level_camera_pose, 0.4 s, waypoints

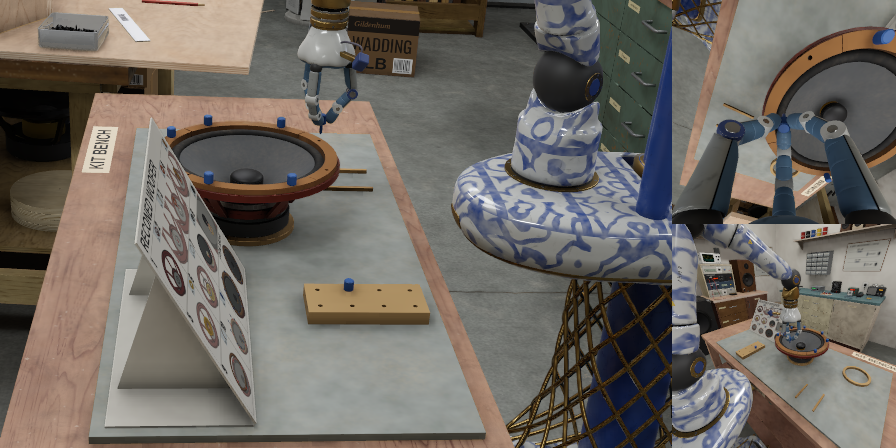R 20 591 1642, 0 100 -1, -99 0 -11, 8, tips 0 -12 146, 10 6 146, -10 6 146. Base. Camera 796, 3 43 90, 100 -7 0
R505648660500600499401500489008t500500500i500500500m500500500 B500500500

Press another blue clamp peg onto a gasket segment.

R505654673500600500401500489010t500519489i476486482m524485482
